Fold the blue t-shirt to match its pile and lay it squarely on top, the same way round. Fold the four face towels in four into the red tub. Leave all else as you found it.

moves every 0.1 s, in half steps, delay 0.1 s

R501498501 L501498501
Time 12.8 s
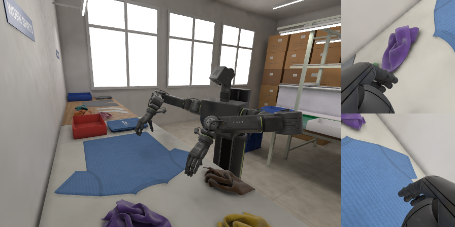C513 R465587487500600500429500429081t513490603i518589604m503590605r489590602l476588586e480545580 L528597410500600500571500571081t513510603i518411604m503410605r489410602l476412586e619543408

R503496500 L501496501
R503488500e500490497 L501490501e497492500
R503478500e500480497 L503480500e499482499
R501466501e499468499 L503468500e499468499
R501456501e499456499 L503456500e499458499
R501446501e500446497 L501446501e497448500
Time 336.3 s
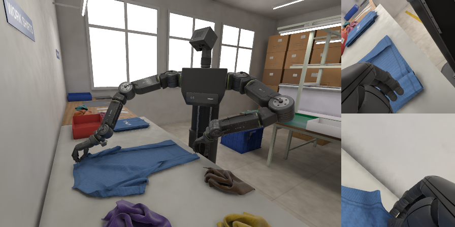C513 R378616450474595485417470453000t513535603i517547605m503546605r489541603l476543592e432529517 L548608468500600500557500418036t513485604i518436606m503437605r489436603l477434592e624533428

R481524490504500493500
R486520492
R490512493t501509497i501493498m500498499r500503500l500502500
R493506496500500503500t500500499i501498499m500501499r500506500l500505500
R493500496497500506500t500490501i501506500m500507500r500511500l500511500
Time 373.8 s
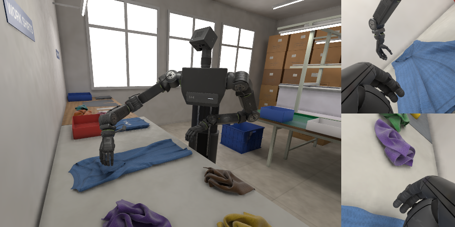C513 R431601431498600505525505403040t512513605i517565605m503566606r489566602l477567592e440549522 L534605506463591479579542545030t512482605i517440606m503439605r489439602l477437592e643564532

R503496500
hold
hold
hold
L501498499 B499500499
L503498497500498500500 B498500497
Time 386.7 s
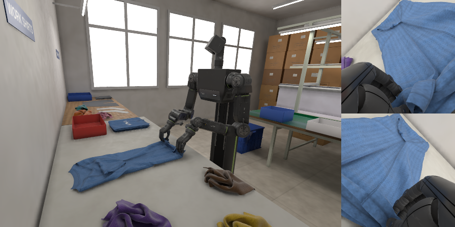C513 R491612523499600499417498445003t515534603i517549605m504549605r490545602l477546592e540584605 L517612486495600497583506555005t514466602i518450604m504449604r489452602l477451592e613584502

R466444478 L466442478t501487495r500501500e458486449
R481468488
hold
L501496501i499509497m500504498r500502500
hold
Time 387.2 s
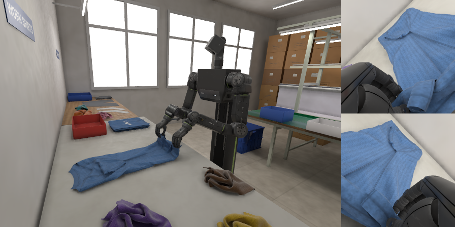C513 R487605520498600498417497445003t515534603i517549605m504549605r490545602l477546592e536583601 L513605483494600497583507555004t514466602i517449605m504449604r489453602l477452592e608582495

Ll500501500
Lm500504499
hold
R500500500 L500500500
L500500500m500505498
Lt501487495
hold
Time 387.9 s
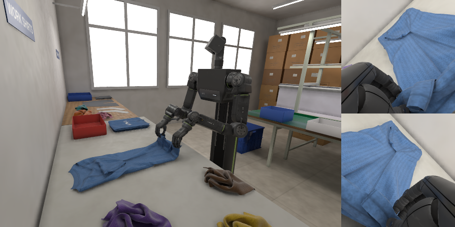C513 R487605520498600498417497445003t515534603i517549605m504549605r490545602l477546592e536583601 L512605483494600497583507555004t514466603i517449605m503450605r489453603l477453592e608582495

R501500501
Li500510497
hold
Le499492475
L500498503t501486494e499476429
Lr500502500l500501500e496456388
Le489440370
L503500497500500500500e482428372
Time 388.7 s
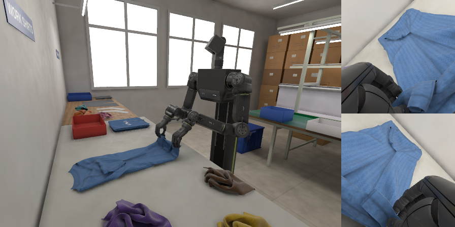C513 R487605520498600498417497445003t515534603i517549605m504549605r490545602l477546592e536583601 L512605483494600496583507555004t514466603i518450605m503450605r489454603l477453592e607577481

Le476420380
Le468412392
Le460408403
Le454404415
Le450404427
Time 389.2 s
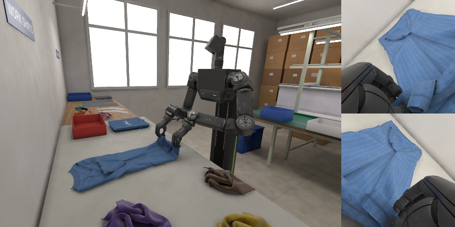C513 R487605520498600498417497445003t515534603i517549605m504549605r490545602l477546592e536583601 L512605483494600496583508555004t514466603i518450605m503450605r489454603l477454592e601560460

Le446402437
Le441400449
Re482496507 Le444408460
Re443482525
R501498501e402466542 L503498500
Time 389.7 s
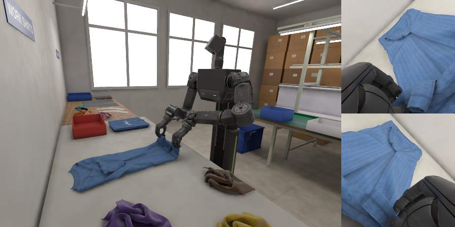C513 R487605520498600498417497445003t515534603i517549605m504549605r490545602l477546592e533582602 L512605483494600496583507555004t514466603i518450605m503450605r489454603l477454592e590541450

Re375448546
Re368434540
Re372424530
Re377416518
Re387410508
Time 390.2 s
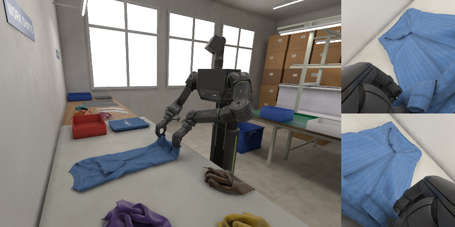C513 R487605520497600498417496444003t515534603i517550605m504549605r490545602l477546592e508570610 L512605483494600496583507555004t514466603i518450605m503450605r489454603l477454592e590540450

Re395404497
Re406402488
Re416398478
Re424398469
Re433394460
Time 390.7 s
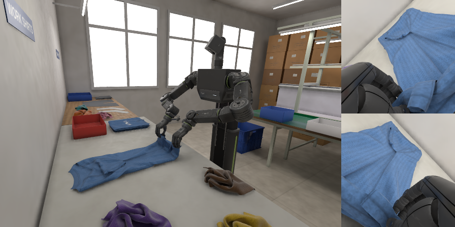C513 R487605520497600498417496444003t515534603i517550605m504549605r490545602l477546592e490550607 L512605483494600496583507555004t514466603i518450605m503450605r489454603l477454592e590540450

R496494502e442394456 L499494499
R480470492500500500500e454400459 L481472488499500501500
R461444480499500501500e467416468 L463444475e481466490
R446422467e475432476 L447422466497500503500e474454489
R438412460499500504500e483444481 L438412460e471448489
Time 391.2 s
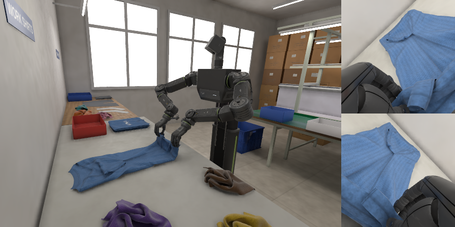C513 R483600518497600497417496445003t515534603i517550605m504549605r490545602l477546592e480532601 L509600480494600496583507555004t514466603i518450605m503450605r489454603l477454592e588536449

R437408456499500504500e487448479 L435410458499500504500e472450492
R435408455497500506500e488452478 L433408455499500504500e472450495
R433410455e491454478 L431408453497500506500
R428412453496500504500e495466476 L430410452
R427416452496500504500 L427416452496500504500
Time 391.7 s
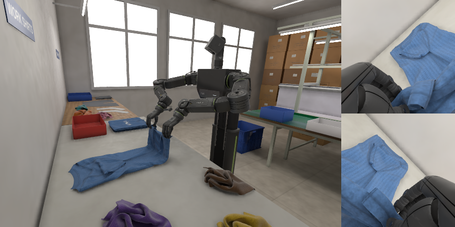C513 R468581508494600496417493445003t515534603i517550605m504549605r490545602l477546592e478522596 L493581470491599494583510555004t514466603i518450605m503450605r489454603l477454592e582526447

R425420451494500506500 L425420451496500504500
R425428451496500507500 L424428449
R424434449 L424434449497500506500
R424448449497500506500 L423448448497500506500
R424462449497500506500 L423462448497500506500
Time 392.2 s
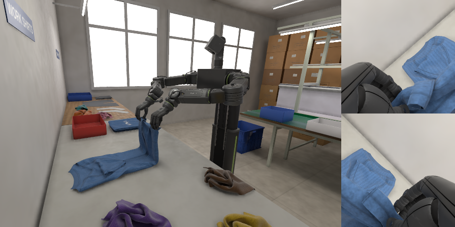C513 R453568498491599494417490445003t515534603i517550605m504549605r490545602l477546592e478517589 L479567461489599493583513555004t514466603i518450605m503450605r489454603l477454592e574520450

R424482449496500507500e513494437 L423482448497500506500
R427498452e517500433 L425498451496500504500
R447504466496500504500 L448504464
L473504482
Ri500490496
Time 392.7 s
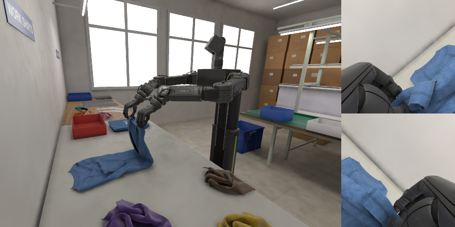C513 R438565488489599492418486445003t515534603i517550605m504549605r490545602l477546592e481516579 L464565450487599491583515554004t514466603i518450605m503450605r489454603l477454592e565519456

hold
hold
L503500500499500501500
R501500501
hold
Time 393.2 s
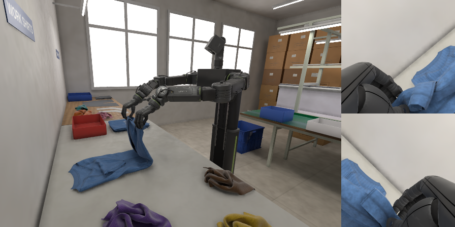C513 R438565488488599492418485445003t515534603i517550605m504549605r490545602l477546592e481516579 L464565450486599491582517554004t514466603i518450605m503450605r489454603l477454592e565519456

L503498503
hold
hold
R503496503 L504496504
R506496503
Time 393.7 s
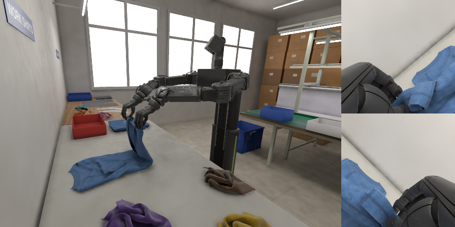C513 R438565488488599492418485445003t515534603i517550605m504549605r490545602l477546592e481516579 L464565450486599490582517554004t514466603i518450605m503450605r489454603l477454592e565519456

L504496504
L503496503
hold
hold
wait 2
R503498503 L503498503
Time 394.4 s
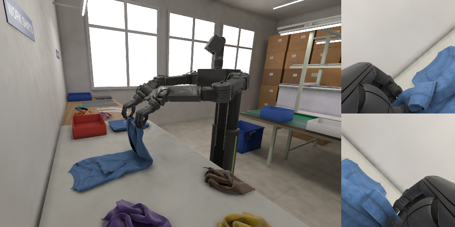C513 R439565489488599492418485445003t515534603i517550605m504549605r490545602l477546592e480516579 L464565451486599490582517554004t514466603i518450605m503450605r489454603l477454592e565519456

R504498504 L506498503 B502500500
R506498506 L509498505 B503500500
R509500505 L509500505 B504500500
R510500507 L510500507 B504500500
R514498511 L513498510 B506500500
R516498512 L517498511 B507500500
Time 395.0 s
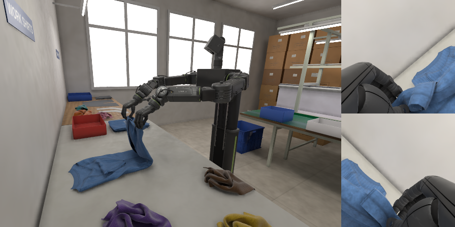C513 R438565488488599492418485445003t515534603i517550605m504549605r490545602l477546592e478516580 L463565451486599490582517554004t514466603i518450605m503450605r489454603l477454592e564520454

R519498512 L519498512 B508500500
R519500512 L520498514 B508500500
R522498515 L522498515 B509500500
R523498516 L524498515 B510500500
R527498518 L526498516 B512500500
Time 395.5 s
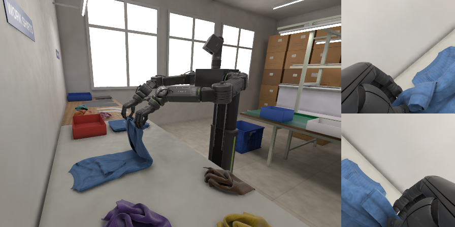C513 R438565488488599492418485445003t515534603i517550605m504549605r490545602l477546592e474516580 L464565451486599490582517554004t514466603i518450605m503450605r489454603l477454592e563520450

R527498518 L526500519 B512500500
R529500519 L529500519 B513500500
R530498521 L530500521 B513500500
R532498522 L532498522 B514500500
R533498523e496496518 L534498522 B515500500
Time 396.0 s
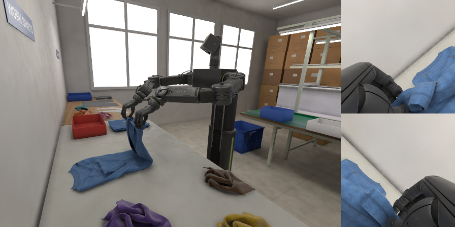C513 R438565488488599492418485445003t515534603i517550605m504549605r490545602l477546592e467517581 L463565450486599490582517554004t514466603i518450605m503450605r489454603l477454592e562521444

R534500522e496492518 L534498525 B516500500
R533500523e496494518 L534498522 B516500500
R534498525 L536500523 B516500500
R537496525 L537498525e518496490 B517500500
R537498527 L539498526 B517500500
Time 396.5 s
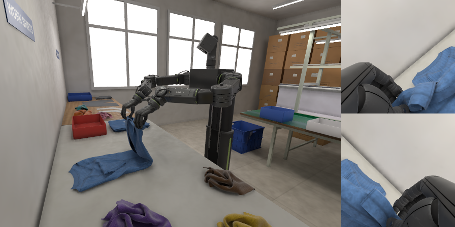C513 R438565488488599492418485445003t515534603i517550605m504549605r490545602l477546592e459516581 L463565450486599490582517554004t514466603i518450605m503450605r489454603l477454592e559521436

R539500526 L537498527 B517500500
R540500527 L539498526 B518500500
R540498527 L540498527 B518500500
R540498527 L540498527 B518500500
R540500527 L540500527 B518500500
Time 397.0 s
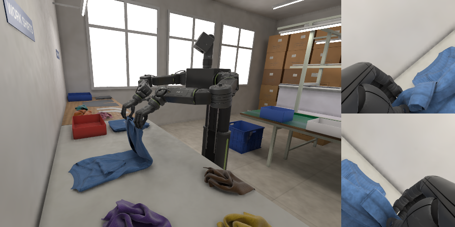C513 R438565488488599492418485445003t515534603i517550605m504549605r490545602l477546592e451516580 L463565450486599490582517554004t514466603i518450605m503450605r489454603l477454592e555521429

R540498527 L542498529 B518500500
R540498527 L540500527 B518500500
R540498527 L540500527 B518500500
R540498527 L539498526e510496496 B518500500
R539500526 L537498527 B518500501
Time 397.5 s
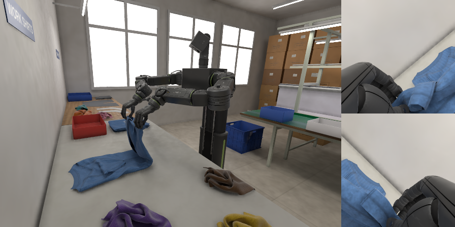C513 R438565488488599492418485445003t515534603i517550605m504549605r490545602l477546592e444517579 L463565450486599490582517554004t514466603i518450605m503450605r489454603l477454592e551522423

R539498526e500496508 L539498526 B517500501
R537498525e499494507 L537498527e510492496 B517500500
R537498525e499488507 L536498526e507478493 B516500499
R537498525e499482504 L536498526e500462494 B516500500
R534500525e499472501 L534500525e498454493 B516500500
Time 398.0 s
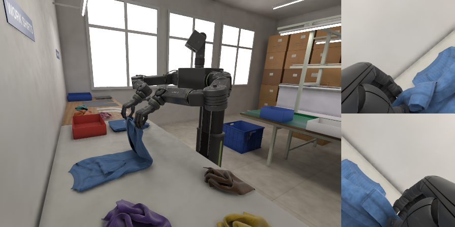C513 R438565488488599491418485445003t515534603i517550605m504549605r490545602l477546592e436516576 L463565451486599490582517554004t514466603i518450605m503450605r489454603l477454592e546519417

R533498523e497464497 L534498522e498454496 B515500500
R532500522e498462496 L533500521e498458496 B514500500
R532498522e498462493 L530498521e497460497 B514500500
R532498522e500464492 L530498521e493460499 B513500500
R529498519e501466493 L529498519e492460500 B512500500
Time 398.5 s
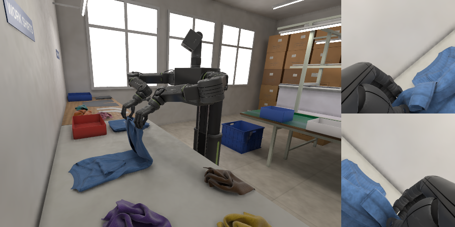C513 R438565488488599491418485445003t515534603i517550605m504549605r490545602l477546592e430508572 L463565451486598490582517554004t514466603i518450605m503450605r489454603l477454592e539510412

R526498516e500468492 L527498518e493460504 B511500500
R526498516e501468490 L526498516e493466504 B511500500
R523498516e503472489 L523498516e493468504 B510500500
R522498515e500474492 L522500515e493474507 B509500500
R519498512e503476491 L519498515e492472503 B508500500
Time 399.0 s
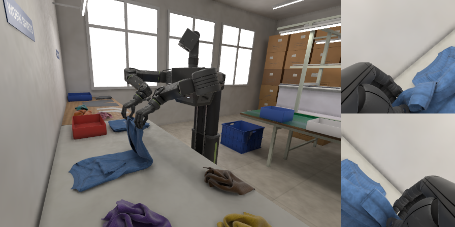C513 R438565488488599492418485445003t515534603i517550605m504549605r490545602l477546592e425502567 L464565451486599490582517554004t514466603i518450605m503450605r489454603l477454592e533503409

R517498511e503478491 L517498511e493478504 B507500500
R514500511e503482491 L514498511e493480504 B506500500
R513500510e501486493 L513498510e496484504 B505500500
R511498508e501488493 L511500508e496486504 B504500500
R510498507e501490493 Le497488503 B503500500
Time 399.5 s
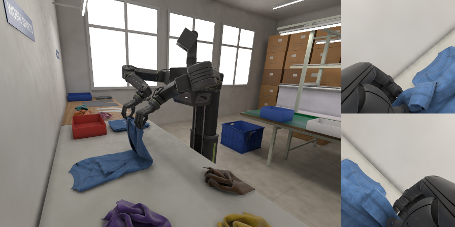C513 R438565488488599492418485445003t515534603i517550605m504549605r490545602l477546592e423498564 L464565451486599490582517554004t514466603i518450605m503450605r489454603l477454592e529499408

L507498504
hold
hold
hold
hold
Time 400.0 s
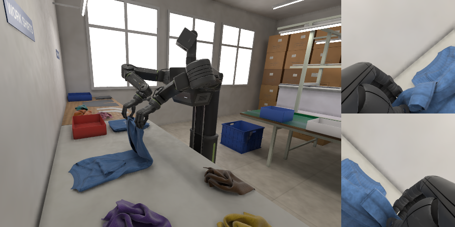C513 R439565489488599492418485445003t515534603i517550605m504549605r490545602l477546592e423497564 L464565451486599490582517554004t514466603i518450605m503450605r489454603l477454592e529498408

hold
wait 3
R476516482499500501500e501488484 L474516484e487488507
R448534464499500504500e502496474 L447536463500500503500e479496510
R427552452497500506500e501510467 L424552449499500504500e472510512
R421562449e497540475 L420562445497500506500e476538508
